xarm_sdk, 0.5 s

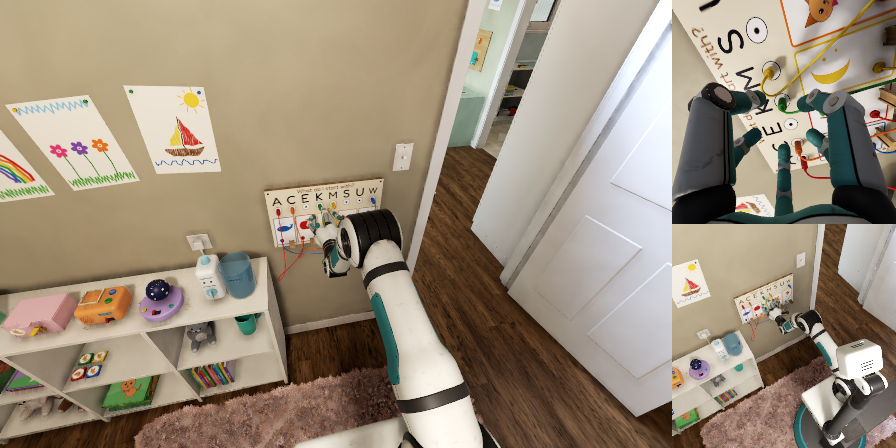R 875 39 972, 100 0 0, 0 95 -31, 66, tips 0 -46 145, 36 -12 146, 22 31 146, -22 31 146, -37 -12 147. Base. Head -12 40. Camera 25 169 1667, 75 -16 -64, -21 -98 0
arm.set_servo_cartesian([874.7, 39.2, 972.1, -90.9, 72.0, -91.0])
arm.set_gripper_position(355)
arm.move_thumb(0.0, -46.4, 145.4)
arm.move_index(36.3, -11.9, 146.4)
arm.move_middle(22.2, 31.2, 146.3)
arm.move_ring(-22.2, 31.2, 146.2)
arm.move_little(-36.7, -11.8, 146.7)
base.move(0.0, 0.0, 0.0)
head.move(-11.9, 40.0)

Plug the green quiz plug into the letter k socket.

arm.set_servo_cartesian([790.6, 39.7, 928.0, -90.6, 72.0, -90.8])
arm.set_gripper_position(328)
arm.move_thumb(0.0, -38.2, 146.9)
arm.move_index(37.0, -12.0, 146.8)
arm.move_middle(22.2, 31.3, 146.0)
arm.move_ring(-22.2, 31.4, 146.1)
arm.move_little(-35.7, -11.8, 146.7)
